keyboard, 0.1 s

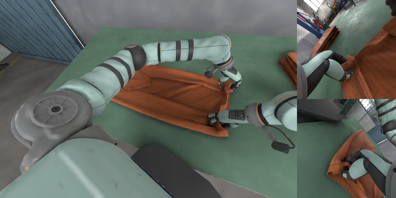R 205 454 128, 0 100 0, -93 0 37, 14, tips 14 31 101, 17 55 104, 3 59 103. L 280 454 297, -1 100 0, -93 -1 36, 13, tips 13 -31 101, 17 -54 104, 4 -58 104. Base. Head 38 50. Camera 467, -12 86 50, 99 14 0

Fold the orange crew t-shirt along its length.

R> z3 thumb 0 -2 1 index 0 1 0 L> z9 thumb -1 7 2 index 0 -4 2 middle 0 -2 0
